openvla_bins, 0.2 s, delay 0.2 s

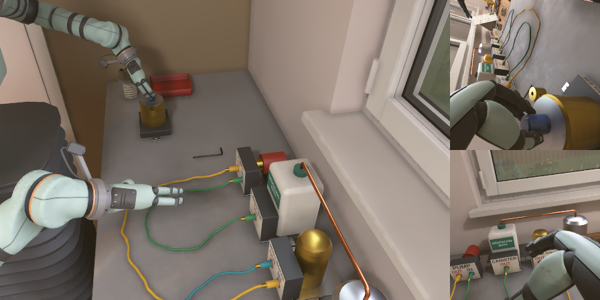R -131 74 709, 21 0 98, 97 15 -20, 81, tips 13 -10 103, 18 89 104, 3 90 105. L -240 -182 1208, 41 58 71, -41 -58 70, 19, tips 12 -22 105, 21 -54 106, 5 -54 105. Base. Camera 751, 1 -78 -63

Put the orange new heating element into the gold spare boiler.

128 128 128 128 128 128 255 128 128 128 128 128 128 128 128 128 128 128 128 128 128 128 76 128 130 128 128 125 128 128 126 128 128 128 128
